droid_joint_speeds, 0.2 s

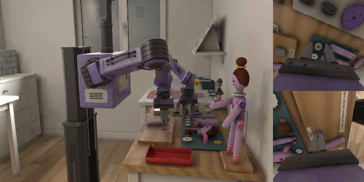R joints 110 23 64 125 -64 -76 28, 337 -23 54, 3 2 -100, -100 0 -3, 4. L joints 99 52 67 114 -66 -87 7, 450 189 28, 0 0 -100, 98 18 0, 37. Torso joints 679. Base. Camera 451 -1228 438, -20 96 -19, 98 20 -2

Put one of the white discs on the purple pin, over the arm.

[0.01, -0.03, 0.01, -0.02, 0.03, 0.00, 0.01, 1.00, 0.00, 0.01, 0.00, 0.00, 0.00, 0.00, 0.00, 0.61, 0.000, 0.000, 0.000, 0.00]
